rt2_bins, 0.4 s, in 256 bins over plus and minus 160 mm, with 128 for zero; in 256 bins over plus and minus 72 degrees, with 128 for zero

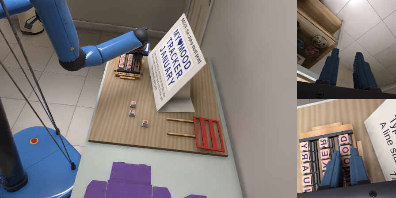R 570 -172 68, 43 39 -82, 67 -74 0, 17. L 297 140 96, 25 -7 -97, 23 97 -1, 28. Base. Camera -299 -960 839, 59 46 -67, 69 -71 12

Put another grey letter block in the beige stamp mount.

0 127 128 126 128 128 128 255 128 128 128 128 128 128 180 128 128 128
